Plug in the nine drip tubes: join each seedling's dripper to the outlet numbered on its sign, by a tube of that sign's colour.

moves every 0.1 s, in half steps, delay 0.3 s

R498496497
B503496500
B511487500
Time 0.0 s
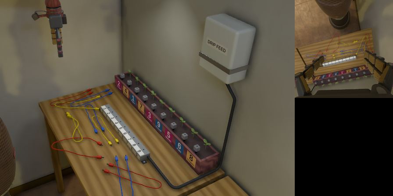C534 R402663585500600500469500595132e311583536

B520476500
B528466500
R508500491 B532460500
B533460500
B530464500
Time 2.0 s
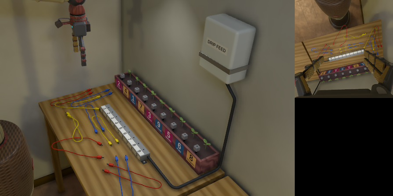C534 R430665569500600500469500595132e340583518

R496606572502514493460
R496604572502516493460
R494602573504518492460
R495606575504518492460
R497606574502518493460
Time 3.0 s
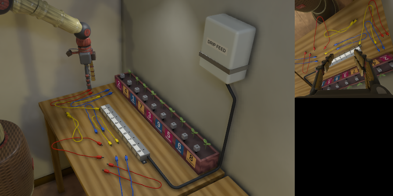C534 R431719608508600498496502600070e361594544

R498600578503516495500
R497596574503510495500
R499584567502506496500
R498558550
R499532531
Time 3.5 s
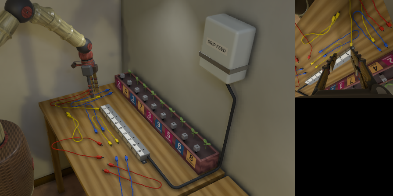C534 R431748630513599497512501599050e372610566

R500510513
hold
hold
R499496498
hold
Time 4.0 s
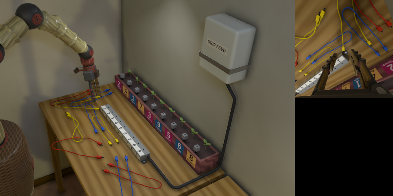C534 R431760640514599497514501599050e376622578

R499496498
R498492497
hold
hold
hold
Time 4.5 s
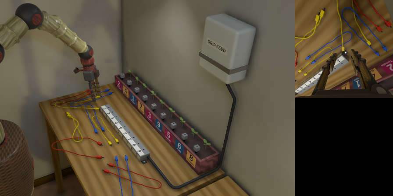C534 R431760640514599497513501599050e376622578

hold
R504516499502500499493
R508536501
R511566501501502502500
R512580503
R507574499
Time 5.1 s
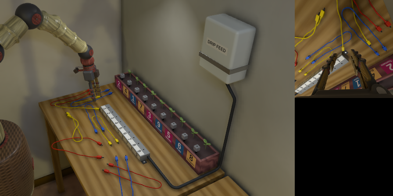C534 R432761640514599498513500599050e376622578

R503548498
R499524496
R496512495
R498510494
hold
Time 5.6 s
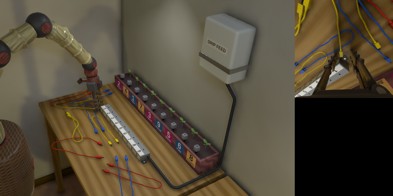C534 R434779641513599498514500599043e382634584

hold
R493504495497498500500
R487498493497494500481
R480498490
R474498490
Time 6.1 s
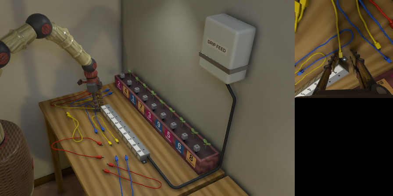C534 R435780641513599500514498599043e382635584

R472500487
R476500486
R486500488
hold
hold
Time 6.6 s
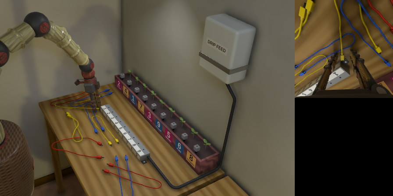C534 R430779640514599499512499599043e380633584

hold
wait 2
R499502496
R499504496499500498490
R499504496499500498490
R501504494500500500490
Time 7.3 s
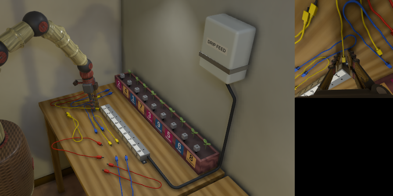C534 R429780639513599499512499599025e379632583

hold
hold
hold
R498504494497498500481
hold
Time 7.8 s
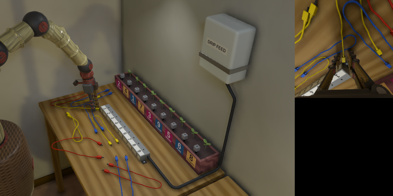C534 R429780640513599500511498599022e380632583

hold
hold
R498502491
hold
hold
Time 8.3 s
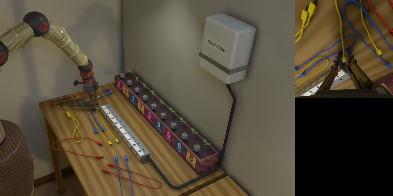C534 R429780640513599500511499599013e380632583

hold
hold
hold
R498496494
R497484492
R501454492500504500500
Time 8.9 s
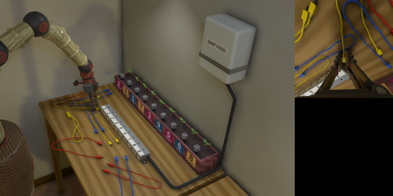C534 R429780640513599500511499599012e380632583

R507424487505510506500
R519406470513526520500
R530406448520544532500
R535420444532552541500
R535440444537554544500
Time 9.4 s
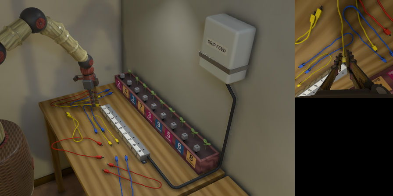C534 R430770638509600502516497599012e378627579

R535456442542554543500
R534464440544554539500
R531472435548554536500
R532478434550554532500
R532486434551556529500
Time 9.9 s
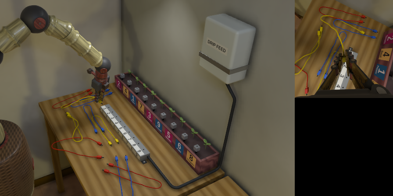C534 R439754622482592536563483576012e388617557

R532490434550556524500
R531496435550558519500
R530498438551560516500
R530506441548562513500
R531514442546564510500
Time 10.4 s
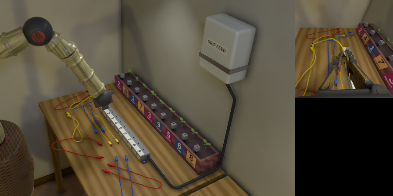C534 R447750605491560580594480526012e397620535

R538528448543568507500
R543542458538568503500
R552550492527554502500
R557548527517536502500
R545532541508518501500
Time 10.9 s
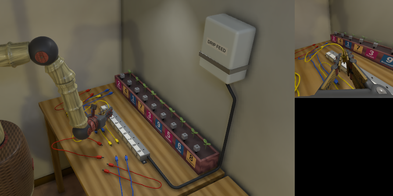C534 R457754591538523589592491463012e403635524

R526516533
R512504519
R502502506
hold
R500498500
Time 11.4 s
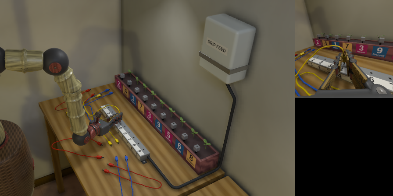C534 R468764597557514581582497443012e409652535

hold
hold
hold
hold
hold
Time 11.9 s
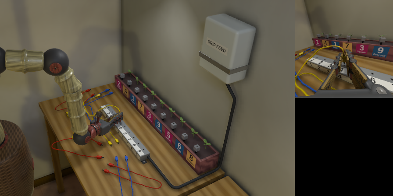C534 R469764597557514581582497443012e409653536

hold
hold
hold
R499500498501502502500
R499502498504502502500
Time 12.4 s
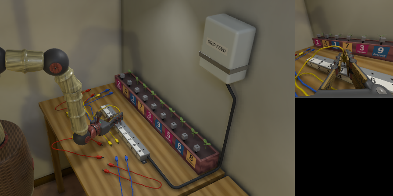C534 R468764597557514581582497443012e409653536

R499504498
R500506497
R499506498
R498506497
R498506497
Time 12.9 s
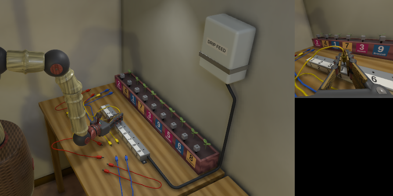C534 R469766598558513581581499442012e410654536

R498508497
R499506498498500501500
hold
hold
R498510497
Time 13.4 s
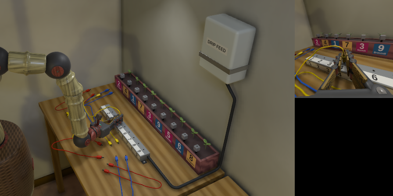C534 R469767598558512581581498442012e411657536

R498514497
R498518497
R498522497
R498524497
R498526497
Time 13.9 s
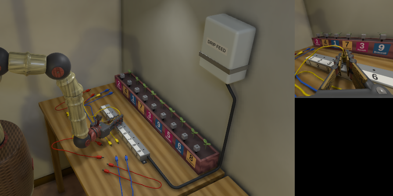C534 R469768598558512581582498442012e411658536

hold
hold
hold
hold
hold
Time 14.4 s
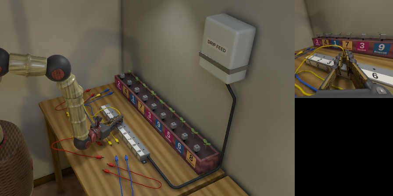C534 R469769597557510581582499442011e412660536

R496520498
R496518498
R496510498
R498502497
R498496497
R498492497
hold
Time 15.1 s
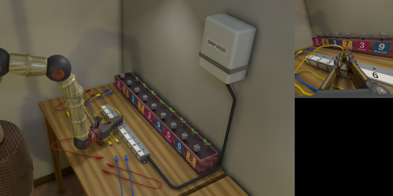C534 R469769598558511581582499442011e412660537

R496490495
hold
hold
R496492495
R496494495502500499512
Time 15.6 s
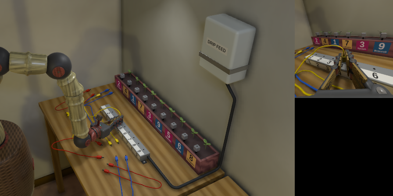C534 R469769598558514581581499442011e411657537

hold
hold
hold
hold
hold
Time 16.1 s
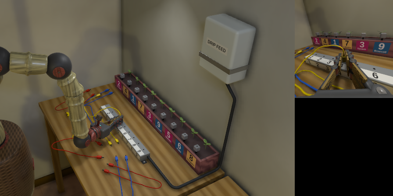C534 R469769598558513580581498442011e411658537

hold
R495498494
R489494483
R472488461
R457478439500498500500
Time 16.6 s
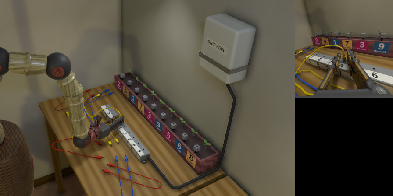C534 R468769597558513581581499442024e411658536

R452452436495492494500
R457424452489482486527
R470418503479468476500
R482430555471456469500
R495444581466450463500
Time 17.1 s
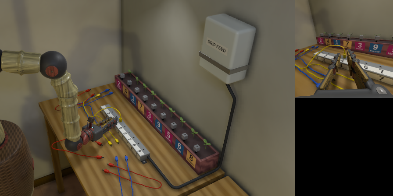C534 R459762585555514582583494445024e409652528

R497456581463446460500
R498462578463446460500
R495464578463446460500
R496466579463446460500
R496468579465446462500
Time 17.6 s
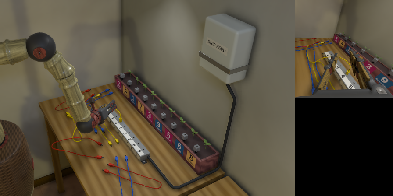C534 R456747601524528593590457489046e401633527

R496472582465448462500
R494474583463448460500
R493476585463448460500
R491480583465448462500
R491488583465448462500
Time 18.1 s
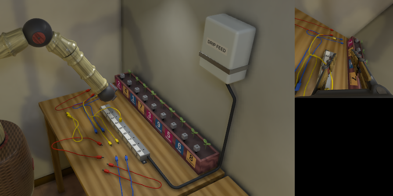C534 R455740623495556583560436547051e396623538

R490492584465448462500
R487498584465448462500
R486506582465448462500
R487514581465448462500
R486524580466450460500
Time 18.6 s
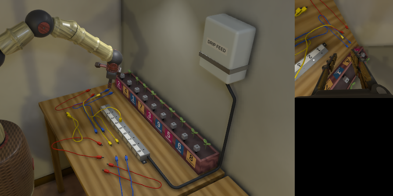C534 R453737647486584553504447585051e392621556

R483540579466450460500
R482558578469454464500
R485574568476464473500
R487580551485476481500
R491566527493488491500
